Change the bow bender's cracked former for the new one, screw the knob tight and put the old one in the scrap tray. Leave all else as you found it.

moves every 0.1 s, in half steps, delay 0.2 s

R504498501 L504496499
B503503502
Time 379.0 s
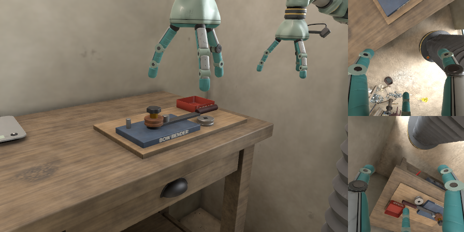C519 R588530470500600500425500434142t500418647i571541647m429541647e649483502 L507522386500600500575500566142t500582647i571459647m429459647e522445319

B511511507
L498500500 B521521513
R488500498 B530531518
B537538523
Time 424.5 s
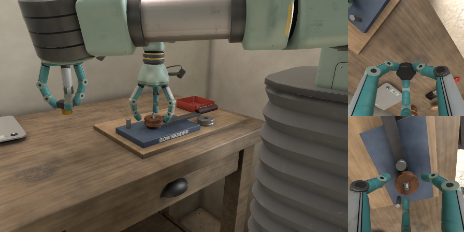C519 R485564446501600500495500400076t500454647i540523646m460523646e550498471 L436544407500600500547500412032t500523645i520488645m478488646e464498344

R504508501t500512500i490494500m510494500
Rt500512500i490494500m510494500
Rt500512500i490494500m511494500
R504498499t500504499i496498499m504498499
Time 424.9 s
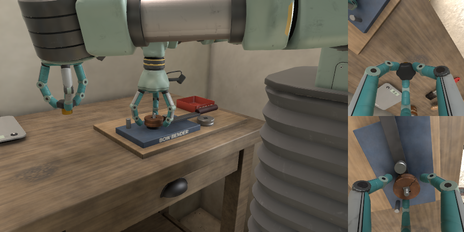C519 R484566446500600500495500400059t500463647i533519647m467519647e551500471 L436544407500600500547500412032t500523645i520488645m479487646e464498344

Rt500514495i481490493m518490493
Rt500527488i466481482m533482482
Rt500535482i458476472m541477472
R504490499
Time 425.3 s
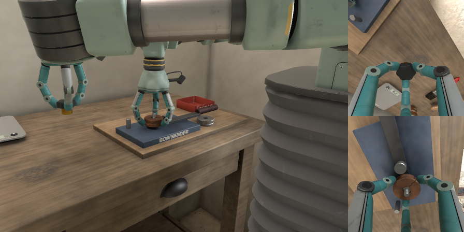C519 R485567446500600500495500400050t500468646i530517646m471516646e551500471 L436544407500600500547500412032t500523645i520488645m479487646e464498344

R504482499t500533483m540478474
R504468499
R504456499 L504496499
R504444501
R506436503
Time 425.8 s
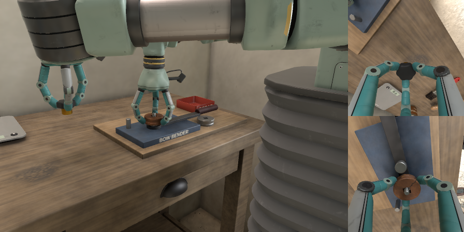C519 R485564446500600500495500400049t500469645i529517646m471516646e551497472 L436544408500600500547500412032t500523645i520488645m479487646e464498344

R512440514
R521452532
R535470559
R547484583500502500500e545500556
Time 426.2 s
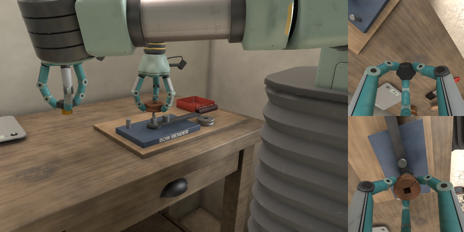C519 R485553447500600500496500400049t500469645i529517646m471516646e552490475 L436544407500600500547500412032t500523645i520488645m479487646e464498344

R556496599
R559502606 Li462520471m538524468
R561504606
R561504606
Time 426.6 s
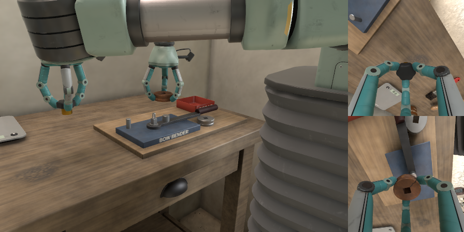C519 R494551463499600500495500400049t500469645i529517646m471516646e563490487 L436544408500600500547500412032t500523645i520488645m479487646e464498344

R561504606500502500500
R561504606
R561506608
R561506608
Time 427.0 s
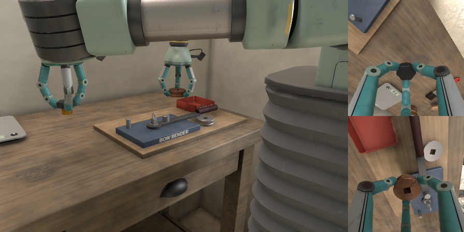C519 R505553484499600500494500400049t500469645i529517646m471516646e577491497 L436544407500600500547500412032t500523645i520488645m479488646e464498344

R559508604
R556514597500502498500
R549520583
R537526565
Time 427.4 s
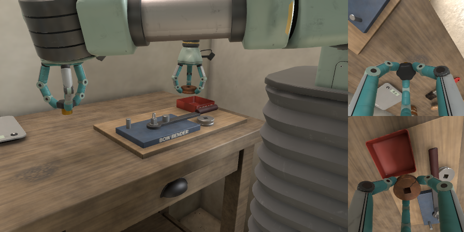C519 R515555504500600500494500400049t500469645i529517646m471516646e588491503 L436544408500600500547500412032t500523645i520488645m479488646e464498344

R525526543
R515524521
R507514507
hold
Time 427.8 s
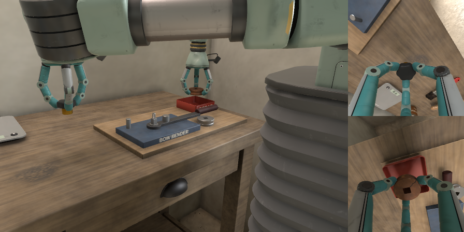C519 R522561516500600500493500400049t500469645i529517646m471516646e592494505 L436544408500600500547500412032t500523645i520488645m479488646e464498344

R502496498t500531484i459475472m540479473
hold
hold
R502494498500500502500
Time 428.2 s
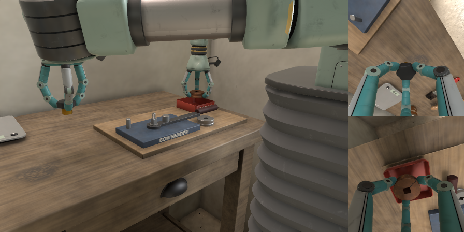C519 R522563517500600500493500400049t500469645i530517646m472516645e592495505 L436544408500600500547500412032t500523645i520488645m479488646e464498344

R502496498
R500502498
R498510498500498500500
R494522497500496500500
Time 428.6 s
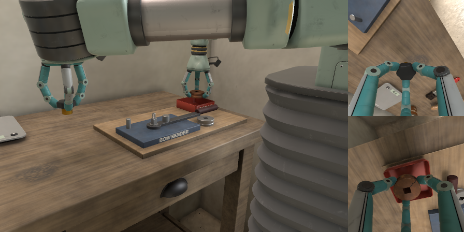C519 R522563517500600500493500400049t500469645i530517646m472517645e592495505 L436544408500600500547500412032t500523645i520488645m479488646e464498344

R494534497500496500500
R496536497
R500530498502498502500
R502520498
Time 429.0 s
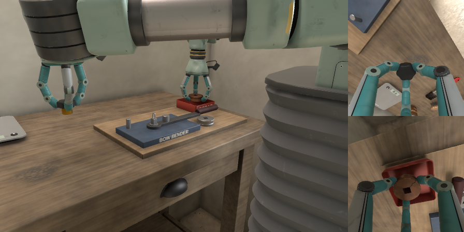C519 R521569517500600499495499400049t500469645i530517646m472517645e590499504 L436544408500600500547500412032t500523645i520488645m479488646e464498344

R504512499
R502504498
hold
Lt499470482i463521471m539523467
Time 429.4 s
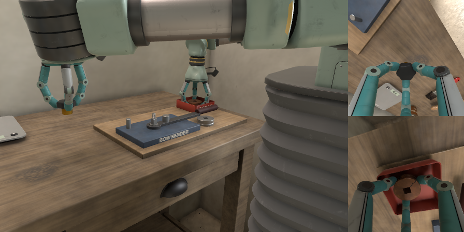C519 R520573517499600500496500400049t500469645i530517646m472517645e590501504 L436544408500600500547500412032t500523645i520488645m479488646e464498344

hold
hold
Rt500517494i476486490m522488490
Rt500499500i499500500m501500500
